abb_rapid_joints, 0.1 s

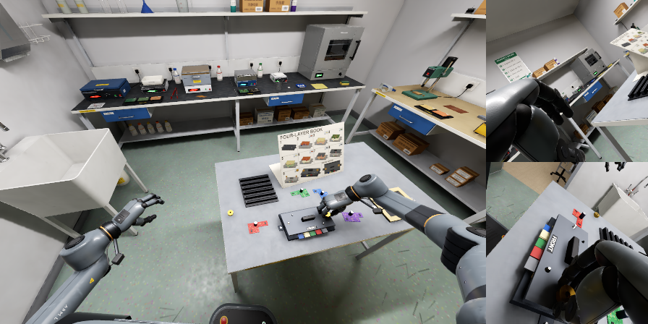R joints 39 58 -70 44 -46 70 56, 512 -369 56, -1 0 -100, -6 100 0, 21, tips 17 28 124, 25 65 125, 6 66 125, -13 40 66. L joints -35 42 2 102 -33 29 65, 438 361 171, 58 -27 -77, -69 32 -64, 46, tips 17 -15 123, 26 -78 125, 6 -78 125, -13 -40 67. Torso joints 844. Base. Head 3 45. Camera 132 4 751, 71 3 -70, 5 -100 0
T_ROB_R: MoveAbsJ [38.8,57.6,-70.2,43.6,-46.3,69.9,56.5], vmax, fine, tool0;
T_ROB_R: g_MoveTo 21.2;
T_ROB_R: Set_thumb [16.6,27.8,123.9];
T_ROB_R: Set_index [25.1,64.6,125.5];
T_ROB_R: Set_middle [5.6,66.4,125.2];
T_ROB_R: Set_ring [-13.1,40.5,66.4];
T_ROB_L: MoveAbsJ [-34.5,41.5,1.5,102.0,-33.1,28.6,65.4], vmax, fine, tool0;
T_ROB_L: g_MoveTo 46.2;
T_ROB_L: Set_thumb [16.9,-15.2,123.4];
T_ROB_L: Set_index [26.4,-78.1,125.1];
T_ROB_L: Set_middle [5.6,-77.7,124.7];
T_ROB_L: Set_ring [-13.1,-40.3,66.7];
Set_torso [843.5];
Set_base [0.0,0.0,0.0];
Set_head [2.7,44.6];

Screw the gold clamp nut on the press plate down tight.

T_ROB_R: MoveAbsJ [38.8,57.5,-70.2,43.4,-46.3,69.9,56.4], vmax, fine, tool0;
T_ROB_R: g_MoveTo 5.3;
T_ROB_R: Set_thumb [17.6,33.8,121.9];
T_ROB_R: Set_index [24.6,60.2,124.4];
T_ROB_R: Set_middle [5.6,62.4,123.3];
T_ROB_R: Set_ring [-13.2,40.5,66.5];
T_ROB_L: MoveAbsJ [-34.5,41.6,1.5,102.0,-33.1,28.5,65.4], vmax, fine, tool0;
T_ROB_L: g_MoveTo 46.5;
T_ROB_L: Set_thumb [17.0,-15.3,123.5];
T_ROB_L: Set_index [26.1,-78.3,125.1];
T_ROB_L: Set_middle [5.6,-77.8,124.7];
T_ROB_L: Set_ring [-13.4,-40.8,66.3];
Set_head [2.6,44.7];
